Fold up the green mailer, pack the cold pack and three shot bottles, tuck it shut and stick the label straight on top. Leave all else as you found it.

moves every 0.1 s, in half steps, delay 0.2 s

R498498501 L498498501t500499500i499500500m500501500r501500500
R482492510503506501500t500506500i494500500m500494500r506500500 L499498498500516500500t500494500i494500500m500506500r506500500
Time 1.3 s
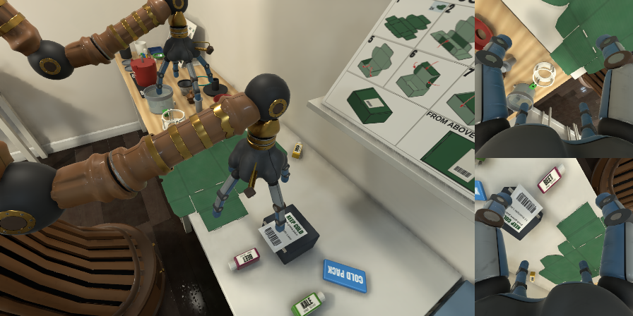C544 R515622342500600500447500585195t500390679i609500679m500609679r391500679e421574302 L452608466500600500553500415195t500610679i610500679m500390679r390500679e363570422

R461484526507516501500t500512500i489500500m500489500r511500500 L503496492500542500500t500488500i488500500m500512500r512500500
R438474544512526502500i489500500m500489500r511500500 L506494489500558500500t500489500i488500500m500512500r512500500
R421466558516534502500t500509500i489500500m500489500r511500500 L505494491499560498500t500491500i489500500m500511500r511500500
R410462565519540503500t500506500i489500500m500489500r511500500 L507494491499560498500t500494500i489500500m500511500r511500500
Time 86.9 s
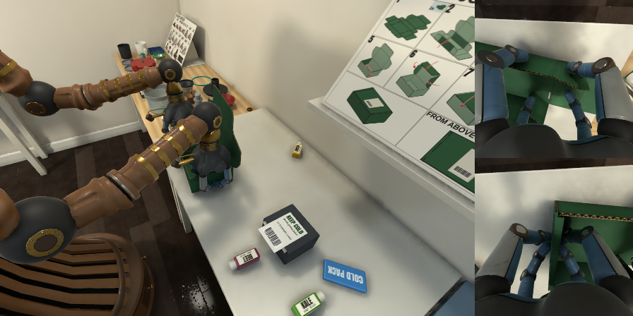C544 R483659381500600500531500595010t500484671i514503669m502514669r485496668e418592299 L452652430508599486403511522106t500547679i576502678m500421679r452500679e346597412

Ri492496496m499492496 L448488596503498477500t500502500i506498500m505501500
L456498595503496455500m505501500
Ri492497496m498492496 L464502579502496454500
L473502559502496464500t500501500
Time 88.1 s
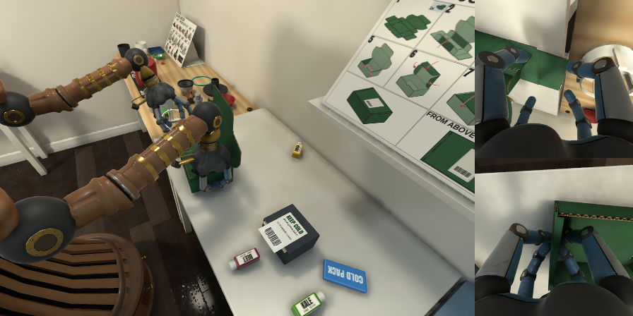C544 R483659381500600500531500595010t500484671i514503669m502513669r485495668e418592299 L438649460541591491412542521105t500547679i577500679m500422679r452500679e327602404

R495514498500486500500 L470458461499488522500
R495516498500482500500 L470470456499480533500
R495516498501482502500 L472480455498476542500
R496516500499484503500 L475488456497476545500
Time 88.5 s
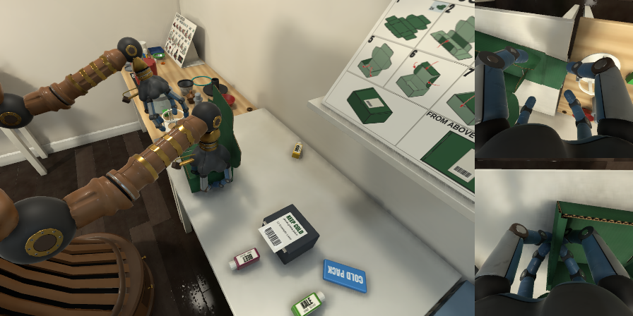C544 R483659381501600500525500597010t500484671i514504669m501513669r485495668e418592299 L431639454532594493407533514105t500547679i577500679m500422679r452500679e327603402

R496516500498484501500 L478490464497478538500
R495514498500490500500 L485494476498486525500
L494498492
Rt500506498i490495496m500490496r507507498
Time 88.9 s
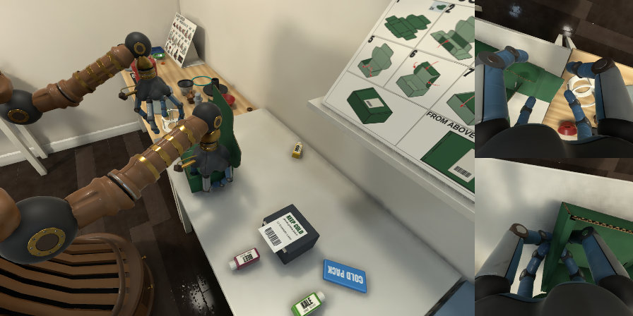C544 R483659381500600500513500599009t500484671i513505669m500513669r485493668e419592299 L426637446506600494400506497105t500547679i577500679m500422679r452500679e333601406

hold
Rr508507498
Rt500507497i489495495m500489494r509507497
Ri488495495m500488494
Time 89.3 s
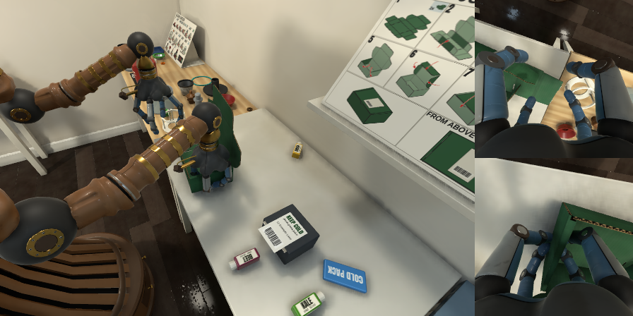C544 R482659381500600500513500599008t500485672i513505670m500512670r486493669e418592298 L425637445503600494400503496105t500547679i577500679m500422679r452500679e334601407

Rt500508496i488495494r510507496 L501500497
hold
Ri487495493m500487493 L499500498
hold
Rt500509496r510507495
L513508510500508500500
L534526529500520500500
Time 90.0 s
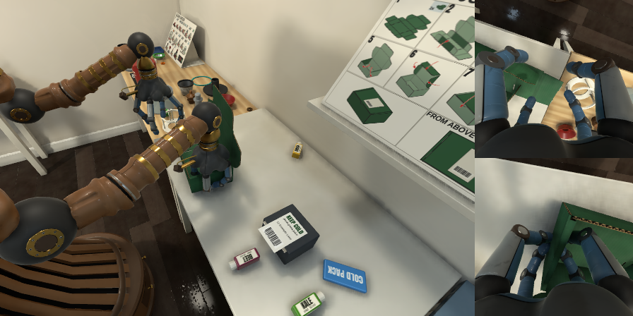C544 R482659381500600500513500599008t500485672i513505670m500512671r486493670e419592298 L425637445503600494400503496105t500547679i577500679m500422679r452500679e334601407

L551538543500526500500
Rt500509495i486495493m500486492r511506495 L556542550501528497500
L550546541501526497500
L539558525501520497500e522488532
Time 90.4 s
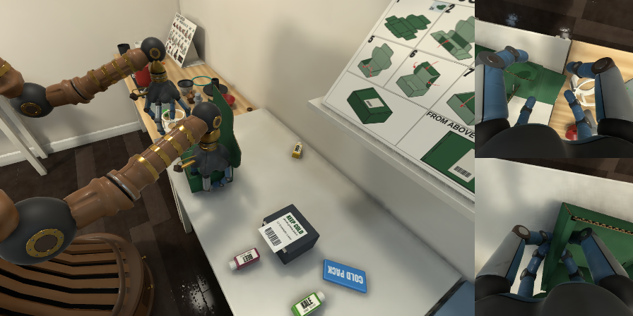C544 R482659381500600500513500599007t500485673i513505671m500512671r486493670e419592298 L433644452502600493401503511105t500547679i577500679m500422679r452500679e339599412

L535552511501514497500
L537524506501510497500
L542500497503510497500
L546496485503512497500
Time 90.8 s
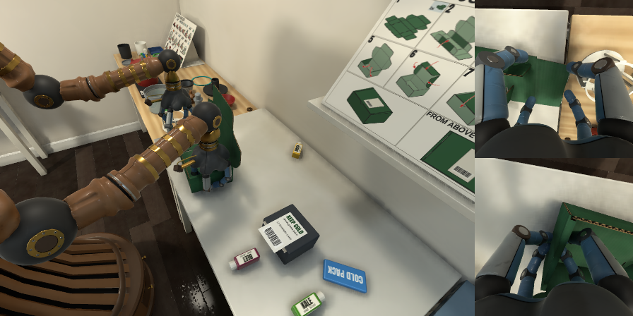C544 R482659381500600500513500599007t500485673i512505671m500513671r486493670e418592298 L442655458501600493403503525105t500547679i577500679m500422679r452500679e346596420

L544496475498514496500
L539496468496514495500
L532496453491510493500i500498500
L529500431486506493500i501497500
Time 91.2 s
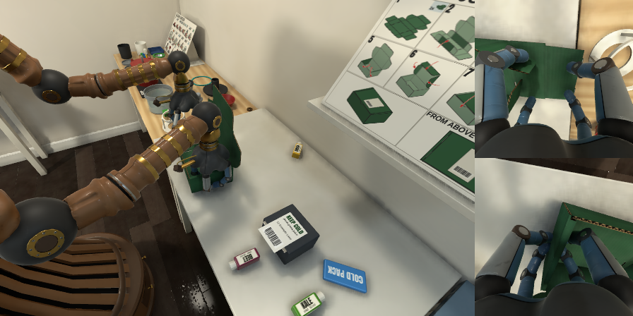C544 R482659381500600500513500599007t500485673i512505671m500512671r486493670e418592298 L452654454502600492406505534105t500547679i577501679m500422679r452500679e352592423

L531500419489504494500i503495500
Ri486495492m501486492r512507494 L531500415494502496500i507493500
L525500426i512493499m504491499
L513498455i512498499m503489499
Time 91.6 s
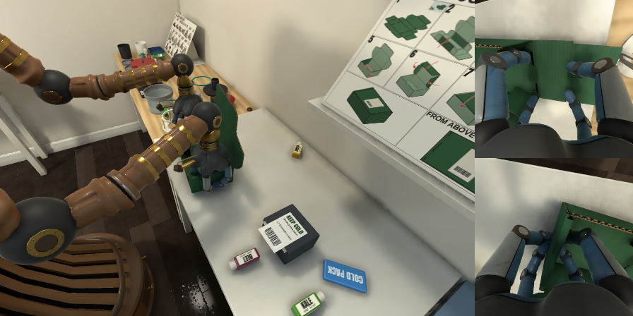C544 R483659381500600500513500599007t500485673i512505671m499512671r486493670e419592298 L459654441506598484408512538100t500547679i573498679m499427679r452500679e355592421

L498498475500498500500i511505499m501489499
L483500486500496500500i509509499m498489499
L475500491500492500500i495508500m496504500
L473500492500488500500i489509500m494510501
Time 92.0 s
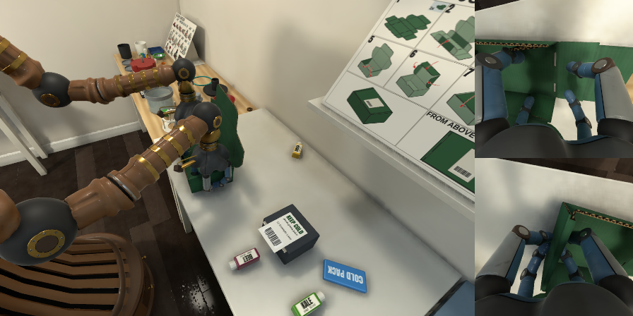C544 R483659381500600500513500599007t500485673i512505671m500512671r486493670e419592298 L461653431507598484408512537110t500547679i582495679m503418679r452500679e356592418

L473500488500488500500i487509500m492513500
L472502486500488500500i490509500m493512500
L474502505501492502500i498509501m496507500
L480496535i508509501m502500500
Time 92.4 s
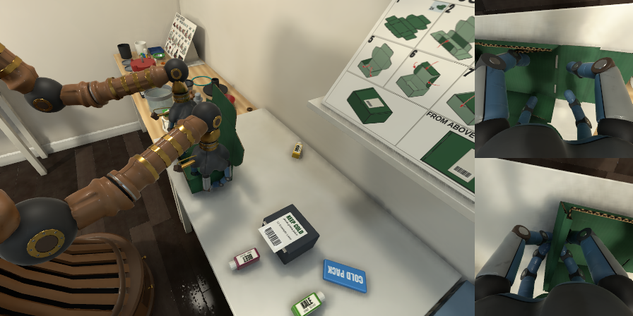C544 R482659381500600500513500599008t500485673i513505671m500513671r487494670e419592298 L456653429509598484405513527100t500547679i569497679m496427679r452500679e351595415

L476490565505502502500i513509500m508490500
L461482586510504502500i513508500m509487500
L454480596510502487500i512503499m509487500
L456492595504498463500i510497499m503492500
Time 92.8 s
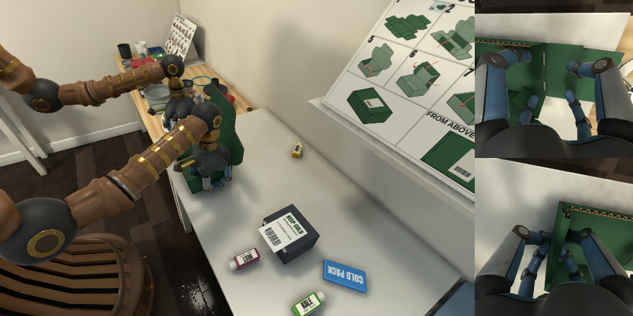C544 R482659381500600500512500599008t500485673i513505671m501513671r487494670e419592298 L451651438507599486404511525100t500547679i576504679m500427679r452500679e348596415

L462500584499498452500i500494499m498500500
L471502569499498457500i495494500m495504500
L482502545501498471500i493497500m496505500
L493502518i495499500
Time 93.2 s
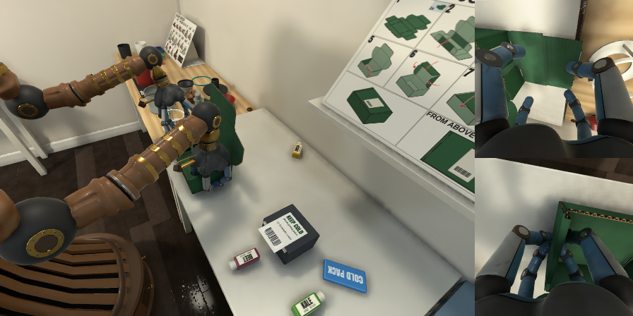C544 R482659381500600500513500599008t500485673i513505671m501513671r487494670e418592298 L443649458532594488409534525109t500547679i584502679m503418679r452500679e336600411

L501498502503498497500
L501498497
hold
L499500498500500500500
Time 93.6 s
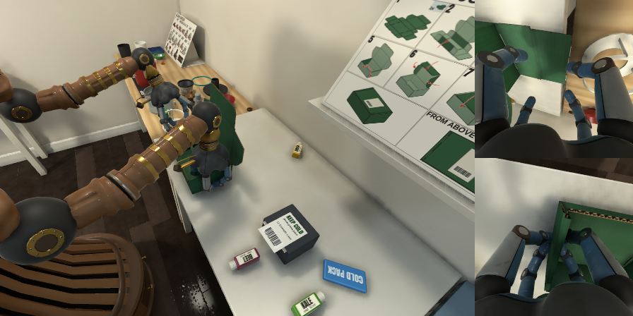C544 R482659381500600500513500599008t500485673i513505671m501513671r487494670e419592298 L442649462541591489413542524105t500547679i578500679m500422679r452500679e331601408

Li497500500m500502500
L497502499501502502500i491500500m500508500
L495506498502504506500i487500500m500512500
L493508499501506508500i488500500m500512500
L493510499501506508500i488500500m500512500
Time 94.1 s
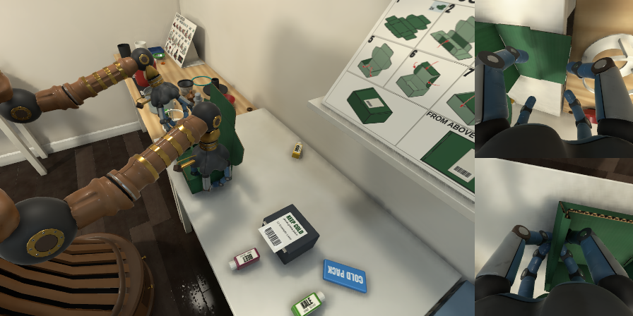C544 R482659381500600500513500599008t500485673i513505671m501513671r487494670e419592298 L441650462540591489413542525103t500547679i575500678m500424679r452500679e331601408

L495518498i488500500m500512500
L498526496i488500500m500512500
L501528497i488500500m500512500
L501528497t500498499i499500500m500502499r503500499
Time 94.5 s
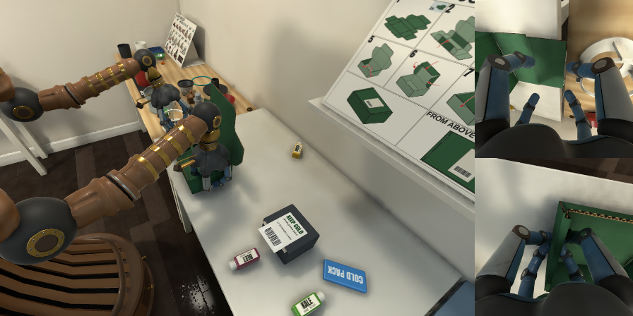C544 R482659381500600500513500599008t500485673i513505671m501513671r487494670e419592298 L440653462535593488412537528089t500547679i560500679m500439679r452500679e332601409

L503518492t500493498i494500498m500507498r510500497
L506504484t500501500i497500500m500504500r500501500
L505490487t500499500i495500500m500505500r502500500
L502482490499500498500t500494498i492500498m500508498r505500498
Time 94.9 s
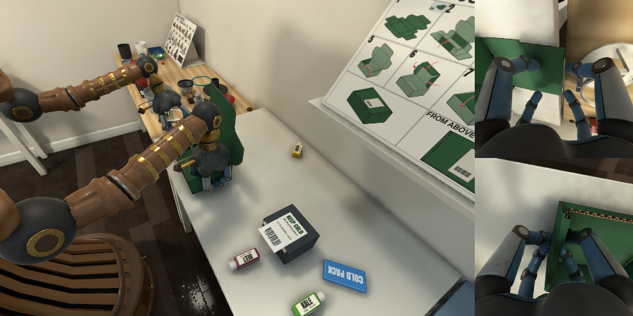C544 R482659381500600500513500599008t500485673i513505671m501513671r487494670e419592298 L440659461535593488412537528078t500545678i552500678m500448678r455500678e331601408

L501472493489500494500t500499500i498500501m500501501r497500501
L501464493478500490500i500500501m500500501
L502462495464500483500
L500462500453500477500r497500501
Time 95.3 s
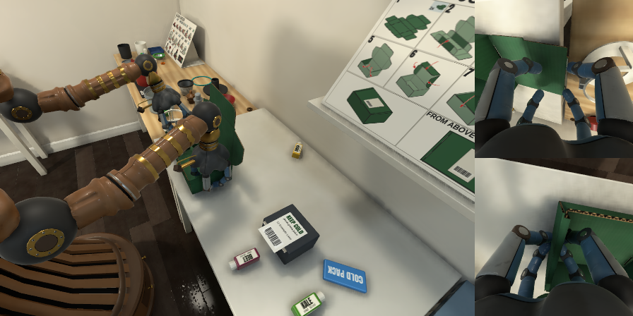C544 R482659381500600500513500599008t500485673i513504671m501513671r487494670e419592298 L441655460537592486412540527072t500547679i545500677m500455677r459500677e331601408

L500464500448500475500r497499501
L501466497447500473500
L502466495450500476500t500497499
L504470489456500478500
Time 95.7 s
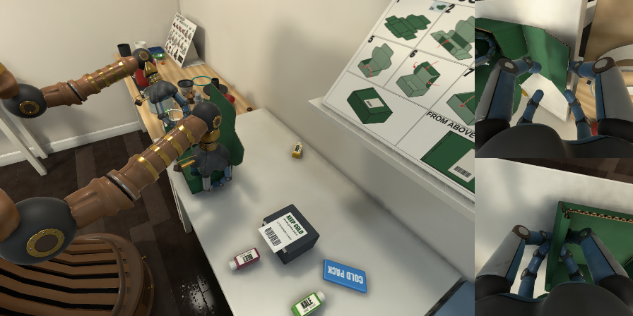C544 R482659381500600500513500599008t500485673i513504671m501513671r487494670e419592298 L441646459550576460420559512077t500549679i547500679m500453679r454500678e332600414

L508476483462500482500t500496499
L509478481470500485500r498501501
L509478476480500489500
L512474473r501500500
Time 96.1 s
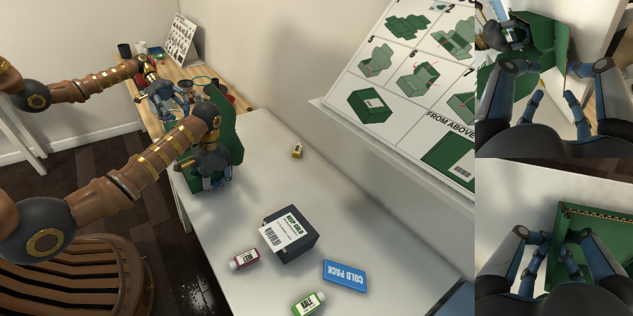C544 R482659381500600500513500599008t500485673i513504671m501513671r487494670e419592298 L443639457561550439431572490075t500547679i547500679m500453679r452500679e334599419

L518464462500500500500
L524452450505500502500t500501500
L530452443509500505500
L531460441511500506500
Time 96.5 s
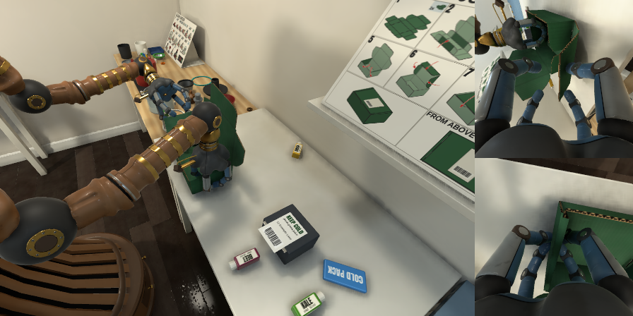C544 R482659381500600500513500599008t500485673i513504672m501513671r487494670e419592298 L446633452563542435435574484073t500545678i547500679m500453679r452500679e334599417

L531472441511500506500t500501500
L530478443511500504500
L529486446510500502500
L523492457509502505500
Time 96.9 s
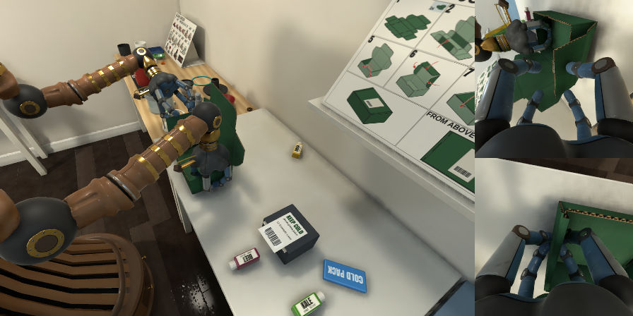C544 R482659381500600500513500599008t500485673i513504672m501513671r487494670e419592298 L452624440561551439431572490074t500547678i547500679m500453679r453500679e333600412

L500500500508508514500
L477504547509514522500t500500501e533480556
L462508579510518528500
L456510591512520532500
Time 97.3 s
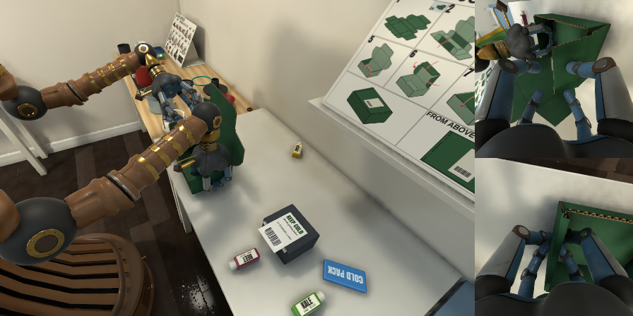C544 R482659381500600500513500599008t500485673i513504672m501513671r487494670e419592298 L456623433556559441426568497075t500547678i547500679m500453679r453500679e335600412

L455514589515516530500
L455520587520510526500
L457528582524504520500
L460538574527502517500
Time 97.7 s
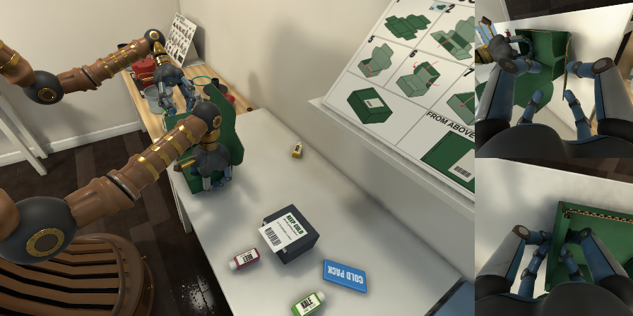C544 R482659381500600500513500599008t500485673i513504672m501513671r487494670e419592298 L446626451535573441414550512075t500547679i547500679m500453679r453500679e343594427

L471544554525502513500
L481544532522500510500
L492528512514500507500
hold
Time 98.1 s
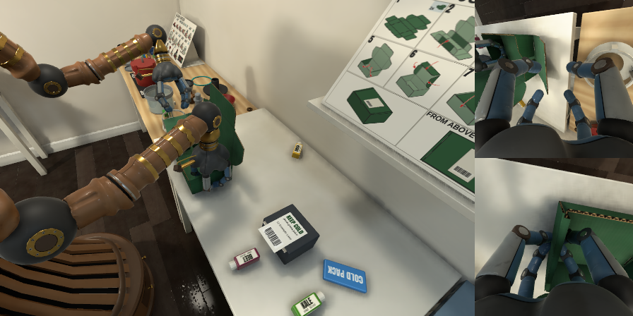C544 R482659381500600500513500599008t500485673i513504672m501513671r487494670e419592298 L438634467524586454409536522075t500547679i547500679m500453679r453500679e343592432

hold
L499500498
L500504496
L504526485503498501500
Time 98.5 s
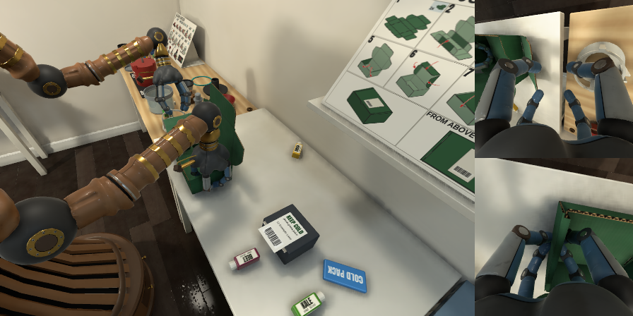C544 R482659381500600500513500599008t500485673i513504672m501513671r487494670e419592298 L437638469521589459408532524075t500547679i547500679m500453679r453500679e343592432

L511544469
L519522453495500498500
L527488442486500493500
L532474438480500489500m500499500
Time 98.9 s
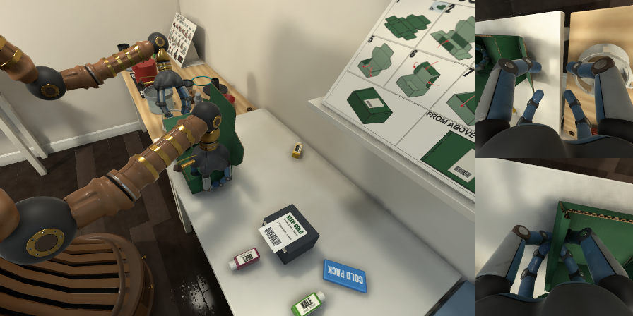C544 R482659381500600500513500599008t500485673i513504672m501513671r487494670e419592298 L438644466521589460408532523075t500547679i547500679m500453679r453500679e342593429

L531472436477500486500
L531476435475500487500
L534482431475500487500
L534492433475500487500
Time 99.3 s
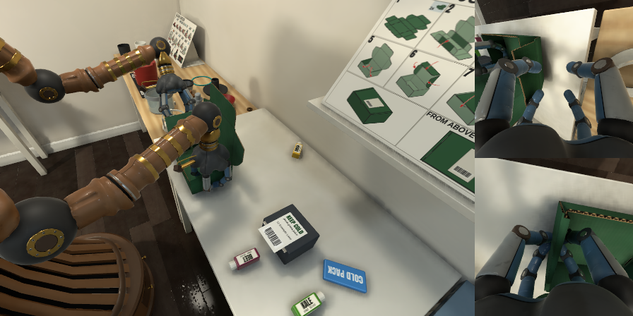C544 R482659381500600500513500599008t500485673i513504672m501513671r487494670e419592298 L445640453527581449411541518075t500547679i547500679m500453679r453500679e343594426

L534502431475500487500
L531516435477500486500
L529524442483500490500m501499500
L522524456509500505500
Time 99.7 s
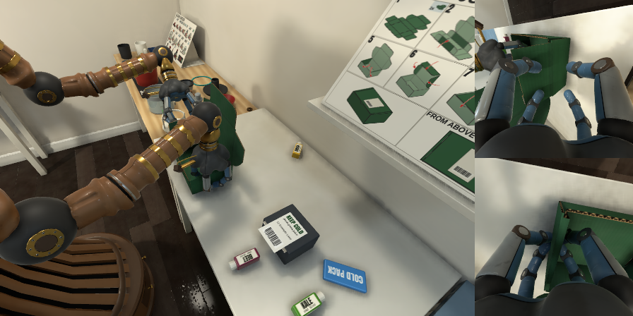C544 R482659381500600500513500599008t500485673i513504672m501513671r487494670e419592298 L452637438534568435415552510074t500547679i547500679m500453679r453500679e344595423

L514518468534500518500
L507510482530500513500i501499500m501498501
L503504492513500505500m501498501
Lm500499500
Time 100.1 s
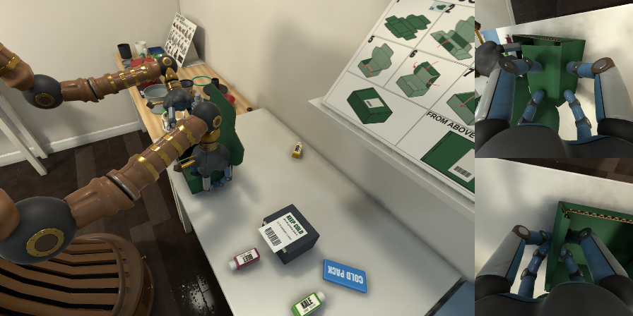C544 R482659381500600500513500599008t500485673i513504672m501513671r487494670e419592298 L457642429532571438414549512074t500547679i547500679m500453678r453500679e345596420

Li502500501r501499499
L500502496503500501500t500496499i499500500m499503500
L501506493517500508500t500494499i496500500m499504500
L504512489530500513500r500499500
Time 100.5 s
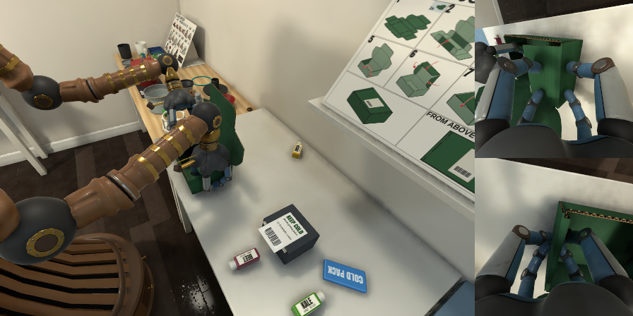C544 R482659381500600500513500599008t500485673i513504672m501513671r487494670e419592298 L458643428530575441413547514075t500547679i547500678m501452679r452501679e345596419

L506514489536500517500t500500501i496500500m500505500
L506514489537500519500t500502500i496500500m500505500
L504518489537500519500t500502500i496500500m500505500
L503522492536500517500i496500500m500505500
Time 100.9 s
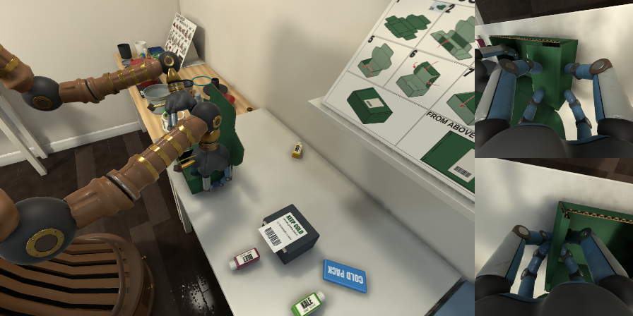C544 R482659381500600500513500599008t500485673i513504672m501513671r487494670e419592298 L458645427524586455409536521068t500543679i544500678m500455679r453500679e347596417

L504524494534500518500i496500500m500505500e521492504
L501524493534500518500t500496499i495500499m499505498r506500499
L501526497536500517500t500494498i494500498m499506497r508500498
L499528498533500516500
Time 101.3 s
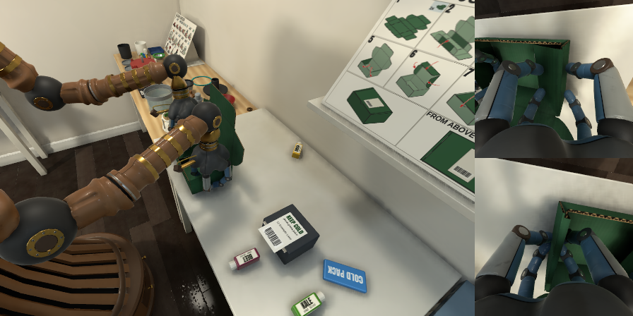C544 R482659381500600500513500599008t500485673i513504672m501513671r487494670e419592298 L459650426511597478406517528065t500545679i540500679m501460679r452500679e351595417

L498518501519500509500
L498506505508500503500
L498500505
L498500505m499501500
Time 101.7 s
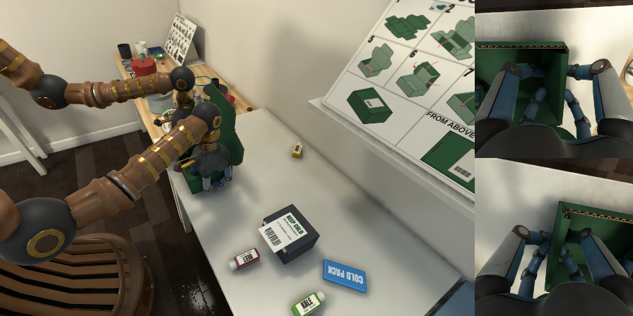C544 R482659381500600500513500599008t500485673i513504672m501513671r487494670e419592298 L458655427500600499405500530055t500539677i535499677m501465676r460500677e355593416

L496500506
hold
hold
R499500498500500500500 Li498501499m499503499r501500500
